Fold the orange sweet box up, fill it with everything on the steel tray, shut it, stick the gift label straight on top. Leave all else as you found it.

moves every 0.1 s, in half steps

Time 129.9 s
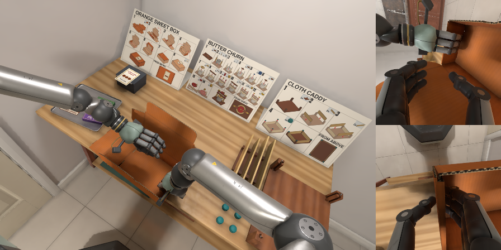C552 R521698317496599510416491554007t500487643i523512646m500512646r477512646e574599263 L497668343582546465460589522040t500528644i523470646m500470646r477470646e376596345

R500488500484498498500t500501500i500499500m500499500r500499500 L403488549539528493500i500501500r500501500e449466481
R500474500487500495500t500500499i500501500m500501500r500502500 L418488548561542486500t500496500i500503500m500503500r500503500e473460492
R501452498491500495500t500495500i500505500m500506500r500506500e481458523 L427490548572552484500t500500501i500501500m500501500r500501500e487454495
R496434499493500495500t500498500i500503500m500504500r500502500e484430520 L431492549578554484500t500498500i500504500m500504500r500504500e489464496
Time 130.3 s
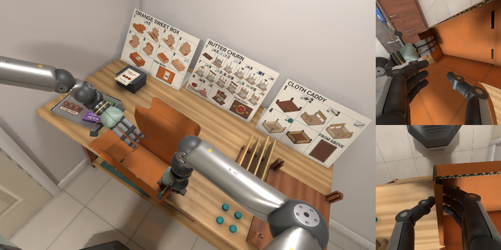C552 R521691318498600502416498554012t500485643i523514646m500514646r477515646e570594268 L479666354575555463483570569037t500527644i523472646m500472646r477472646e367587341

R484432509500496496500t500495500i500505499m500505499r500504500e478436524 L431492549583556484500i500504500m500504500r500504500e484472492
R466444522506490496500t500497501i500503500m500502500e469452527 L429492546583556484500t500495499i500502500m500502500r500502500e481480487
R447472538510484497500t500493501i500506500m500505500r500506500e454474536 L429492548583558484500t500500501e478488485
R438506545510482495500t500491501i500508501m500508501r500508501e443498543 L431494547581556483500t500497500i500503500m500502500r500503500e477492483
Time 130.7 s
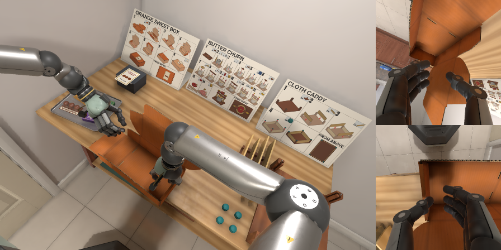C552 R512682324501600506412498547021t500480644i523519646m500519646r477519646e563582273 L463665365568567470526516595033t500525644i523475646m500474646r477475646e361583338

R449538539510486497500t500489501i500510501m500510501r500510501 L443498549582556481500t500497501i500504501m500504501r500504501e476498485
R468560522506492500500m500508500 L458502549578556480500t500496500i500504500r500504500
R484572509r500505500 L484510549576560479500t500496500i500505500m500504500r500505500
R492570504 L506518551577562477500t500495500i500505500m500505500r500505500e523512517
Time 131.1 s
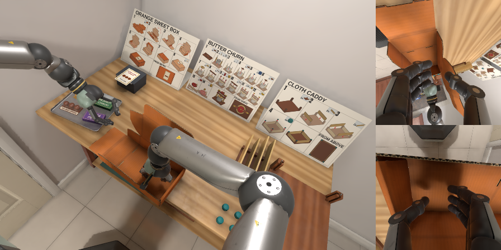C552 R506696329501600509409498542038t500472645i523527646m500527646r477527647e555590279 L456667377569570480561459568025t500521645i523480647m500478647r477480647e358582336

R497556501 L517524551575562477500i500505500m500506500r500505500e534512523
R498538499 L515526551574562474500t500496500i500505500m500505500r500505500e535512526
R499522497 L515524551574560474500t500496500i500505500m500505500r500505500e539518521
R500516496 L515526551574560474500t500493498i500504499m500504499r500504499e544522525
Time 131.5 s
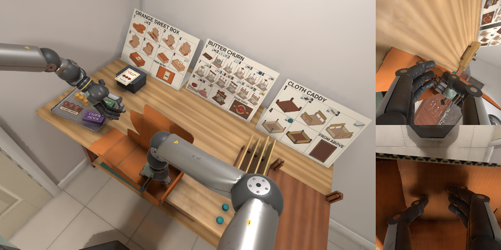C552 R505702330502600510409498542040t500470645i523527646m500528646r477528647e553595280 L459673389574566484567426503015t500517645i523485647m500484647r477485647e365585340

R500518496500500500500 L518526554576562475500t500484494i500508497m500509497r500508497e552526528
L517526551570556477500t500499500i500502500m500503500r500502500e551526523
L512516532544534484500t500501500m500501500
Ri500502502 L504504508515512495500t500494498i500504499m500504499r500504499
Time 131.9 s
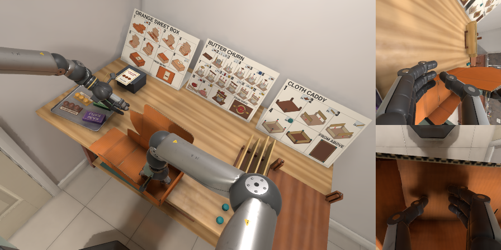C552 R505702330502600509409498542040t500470644i523527645m500528646r477528647e552595281 L462678397577562484549427452005t500512643i523488646m500489646r477488646e375590345

Lt500503502i500500501m500500501r500500501
L501496498t500499500i500501500m500501500r500501500
L503502499t500505503i500499501m500498501r500499501
R502518494502496501500t500501501i500503502 L517522494503500499500t500500502i500503501m500503501r500503501
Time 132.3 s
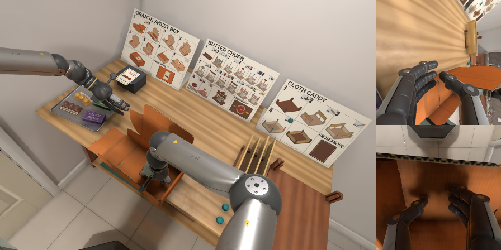C552 R505702330502600509409498542040t500470644i523527646m500528646r477528647e552595281 L462678397577562485549427452004t500511644i523490646m500490646r477490646e375590345

R502518494502494501500 L532540488504500500500t500498502i500504501m500504501r500504501
R502518494502492501500 L535544485504500500500i500505500r500505500
R502518494502490501500i500503502 L530536488504500500500t500495500i500505500m500505500r500505500
R500518496500490500500 L515522493t500495498i500504499m500504499r500504499
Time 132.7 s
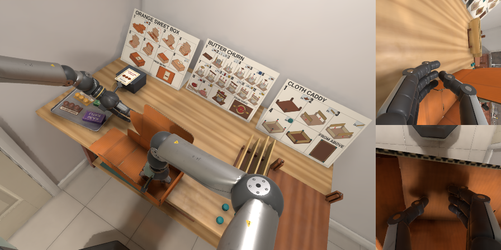C552 R505702330501600509407498537039t500471645i523528646m500528646r477528647e552595280 L469687395577562486548428449000t500509645i523495647m500493647r477495647e379595346

R500518496500490500500 L506508496t500486493i500508496m500509496r500508496
Rt500500501i500502502 L501500498t500482491i500510496m500511495r500510496
Lt500489495i500505498m500508497r500505498
Lt500498499i500498501m500505498r500498501
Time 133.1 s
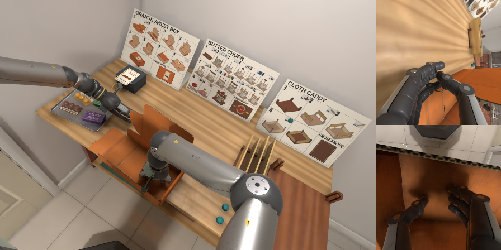C552 R505702330501600509406498534040t500470645i523528646m500528646r477528647e552595281 L469688394578562486548428449000t500504643i523503644m500492648r477503644e380596346

Rt500500501 Lt500501500i500495502m500505498r500495502
Ri500503502 Lt500501500i500495502
L501504498501500503500
L495526496497502518500
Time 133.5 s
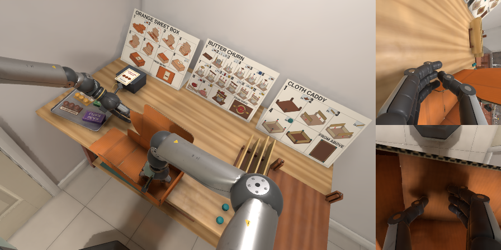C552 R505702330501600509406498534040t500470645i523528647m500528646r477528647e552595280 L469689394576563486549429449000t500507644i523498646m500493647r477498645e380596346

L489548496496504535500
L489554496494506538500
L488550493494506534500
L489536494497502520500e536512507
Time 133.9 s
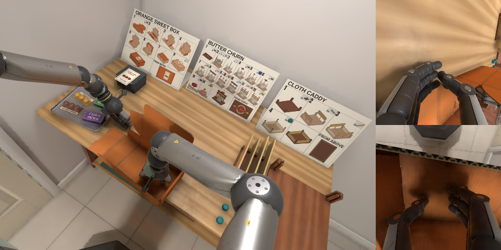C552 R505702330501600509406498534040t500471645i523528647m500528646r477528647e552595280 L466700393557579480564441450000t500507644i523498646m500493647r477498645e392594350

L491526490500500511500e512516502
L488514485e494506498
L487504478
L484502473t500498499m500503499
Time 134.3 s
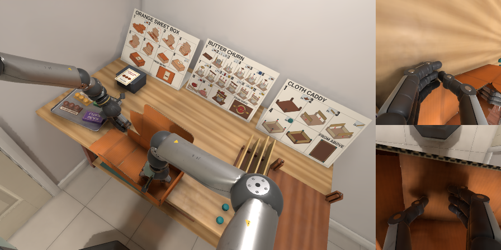C552 R505702330501600509406498534040t500471645i523528647m500528646r477528647e552595280 L463703390555581481565443450000t500507644i523498646m500493647r477498645e390595349

L484500473
L489498479499500497500
R504518495 L496492488500498494500
L507476503502494484500
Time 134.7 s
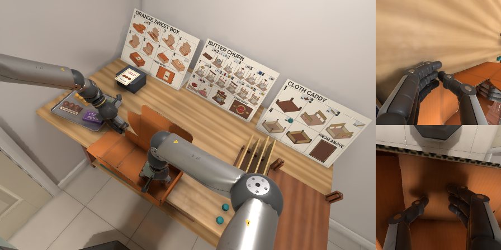C552 R505702330500600509406498533039t500471645i523528647m500528646r477528647e552595280 L461702388558579482564442450000t500507644i523498646m500493647r477497646e385594348

L519460513503490474500
Rt500499501 L522448521507486464500
L520450520508486462500
Rt500498501 L512466515505490474500
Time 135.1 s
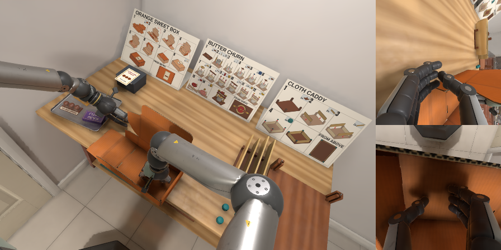C552 R505702330501600509406498533039t500471645i523528647m500528646r477528647e552595280 L465691392577563492553429453000t500507644i523498646m500493647r477497646e375597344

hold
hold
L503498499
hold
Ri500503501
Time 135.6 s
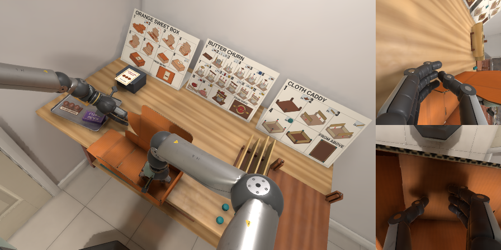C552 R505702330500600509406498533039t500471645i523528647m500528646r477528647e552595280 L466691392578562493552428453000t500507644i523498646m500493647r477497646e373598344

Rt500497500 L516504487500502500500
L543512469500506500500m500503499
L545514453500506500500
L516512444500500500500
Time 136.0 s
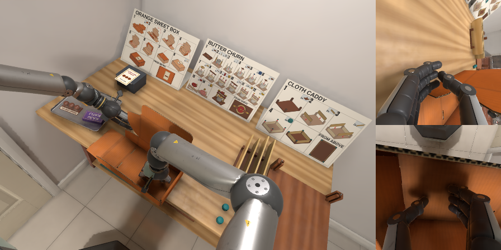C552 R505702330500600509406497533040t500471644i523528646m500528646r477528647e552595280 L472693387578561490550428451000t500507644i523498646m500493647r477497646e376599345

L486508439500488500500
Rt500497502 L472504432500474500500
L479504424500460500500
L496508419500448500500
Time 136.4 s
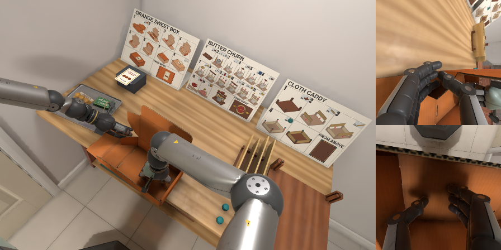C552 R505702330500600509406498533040t500471644i523528646m500528646r477528647e552595280 L468694373579561505558428461000t500507644i523498646m500493648r477497646e362599338

Ri500503502 L518510422500446500500i500501500e480516484
L537514428500452500500e514528503
L552514440500466500500e537536516
L564510455498484499500
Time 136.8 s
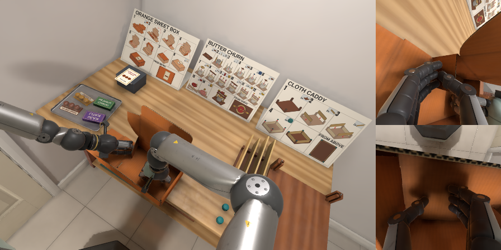C552 R505702330501600509406498533039t500471645i523528646m500528646r477528647e552595280 L475697358572562531568429483000t500507644i523498646m500493648r477497646e363604337

Rt500496501 L571504471i500499500
L569502485500498500500
L558494494
L532482499
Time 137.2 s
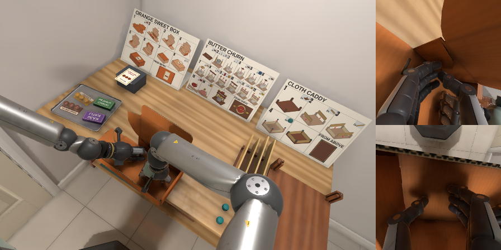C552 R505702330501600509406498533040t500471645i523528646m500528646r477528647e552595280 L488697354571562533568429485000t500507644i523496646m500493648r477497646e373609341

Ri500503502 L500456504500502500500t500499499m500503499r500499500
L467422509500506500500t500503500i500499500m500499499r500496501
Rt500497502 L431422507498516499500t500504500i500496500m500497499r500494501
L404448499494530500500t500508501i500491501m500493500r500490501
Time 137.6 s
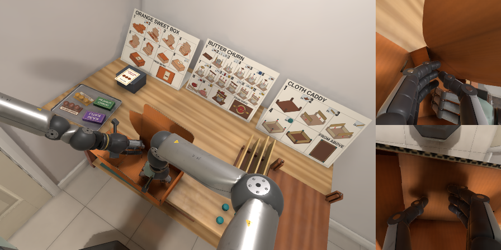C552 R505702330500600509406497534040t500470645i523528647m500528646r477528647e552595280 L482684355573562529567428482000t500509644i523495646m500492647r477495646e362600337

L392476487489544500500t500504501i500495500m500497500r500495500
L389486478489552500500t500506500i500494500m500495500r500494500
L391490472487554500500t500503500i500497500m500498500r500497500
Rt500497501 L394492469487554500500t500505500i500494500m500495500r500494500
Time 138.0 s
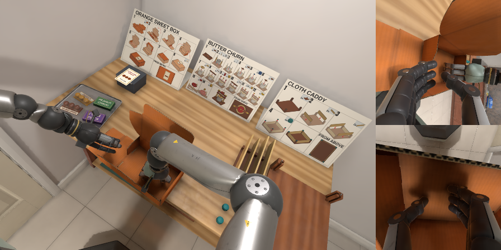C552 R505702330501600509406498534040t500470645i523527647m500528646r477528647e552595280 L459680350578563497558426466010t500515645i523488647m500487647r477488647e345593324

L408498466487544500500t500502500i500497500m500498500r500497500
L429510461487530501500t500505500i500495500m500495500r500495500
Ri500504501 L450520458488518504500t500503500i500497500m500498500r500498500
L459526455488512504500t500505500i500495500m500495500r500495500
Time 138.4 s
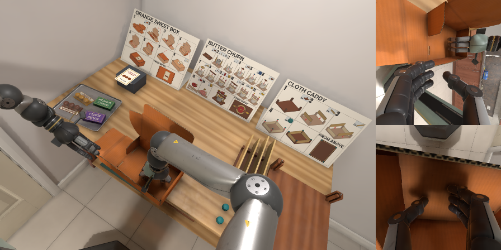C552 R505702330501600509406498534040t500470645i523527647m500528646r477528647e552595280 L442682342574562473550423459018t500519645i523483647m500483647r477483647e340592319

L472526455490506505500t500502500i500498500m500498500r500498500
L489526455492504504500t500505500i500495500m500495500r500495500
L511524464495504502500t500507500i500493500m500493500r500493500
Rt500496500 L538520478t500510500i500490500m500490500r500490500e529504536
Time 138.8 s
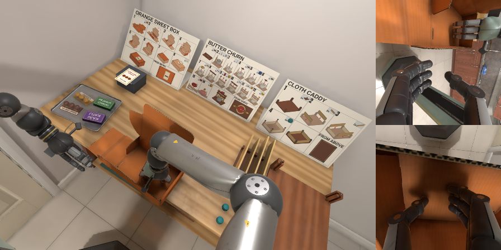C552 R505702330501600509406498534040t500471645i523528647m500528646r477528647e552595280 L440688333572562467550422462027t500523645i523478647m500478647r477478647e340593319

L551514502497500501500
L549506533
Ri500504502 L549500546500492500500t500503500
Rt500497501 L557494547500482500500
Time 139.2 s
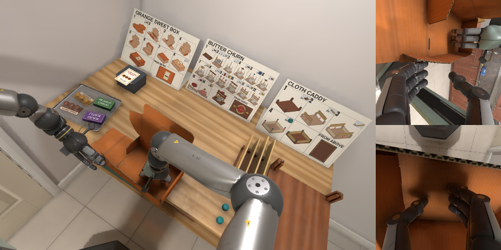C552 R505702330500600509406497534040t500470644i523528646m500528646r477528647e552595280 L450690338572561467551422464042t500531645i523471647m500471647r477471647e349594328

L562494545500476500500i500499500
Rt500498501i500503502r500499500 L563494543502476501500
Rt500503500i500499500m500498500r500498499 L568494534502484501500
Rt500506499i500497500m500496499r500496499 L568494517
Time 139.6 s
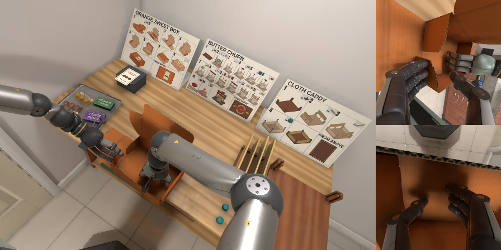C552 R505702330500600509406497534040t500470644i523528646m500528646r477527647e552595280 L464689347576562479556422472043t500531645i523470647m500470647r477470647e355596333

Rt500507499i500496500r500496499 L565496492501506498500
L556498465501520498500e548502531
Ri500496500m500499500r500499500 L537498446500526500500e543498527
Rt500504499i500497500r500501500 L519500437500520500500
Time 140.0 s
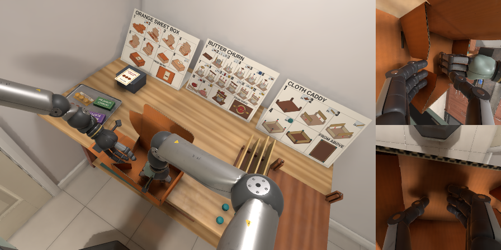C552 R505702330500600509406497534034t500472644i523528646m500524646r477524646e552595280 L476689342573561470552422466043t500531645i523470647m500470647r477469647e365597340

Rt500502500m500501500 L506498445500512500500r500502500
Rt500501501i500498501m500502501r500502501 L497490467500506500500
Rt500500501 L487472495
Rt500499501r500502501 L469450520r500504499
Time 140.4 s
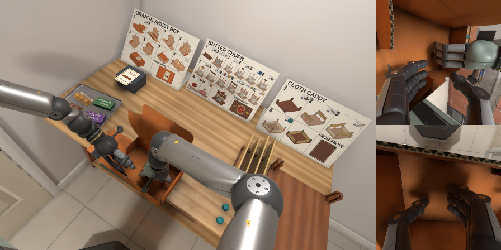C552 R505702330500600509406497533035t500473644i523528646m500526646r477526646e552595280 L475686335571561466549422463043t500531645i523470647m500470647r477468647e364596339

Ri500499501m500501500r500501500 L440448540r500504499
L412466548r500503499
Rt500498501m500501500 L420484538r500501500
Rr500501500 L459494519r500499500
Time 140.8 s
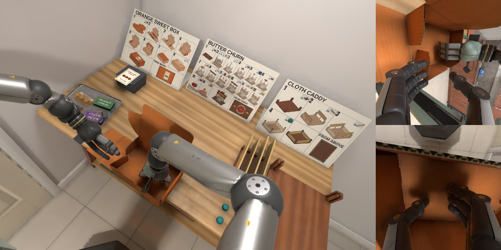C552 R505702330500600509406497533037t500472644i523528646m500527646r477527646e552595280 L459678343572561466550422463043t500531645i523470647m500470647r477472646e352591331

L494498504
hold
Rt500500501
Ri500499501r500499500
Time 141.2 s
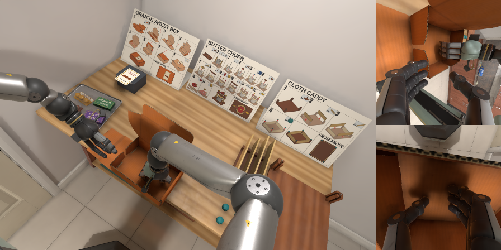C552 R505702330500600509406497533037t500472644i523528646m500527646r477527647e552595280 L459678344571561466550422463043t500531645i523470647m500470647r477471646e352591331

hold
L502500501
hold
Rt500499501r500501500
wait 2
